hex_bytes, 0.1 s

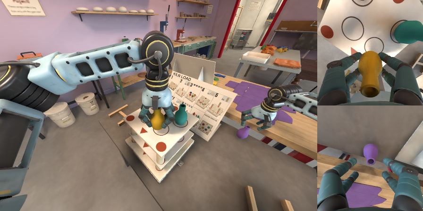R 500 439 382, 8 98 17, -90 0 43, 57, tips 18 -37 131, 19 36 131, -19 36 131, -19 -36 131. L -5 272 251, 0 100 -1, 100 0 -10, 34, tips 19 24 130, 19 -26 131, -19 -22 130, -19 24 130. Base. Camera 554, 0 63 77, 100 0 0

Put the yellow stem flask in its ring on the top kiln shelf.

8008008008008008007D38008008008008008008008008008008008008C277081D800800800D39800800800800800800800800800800800800800800800
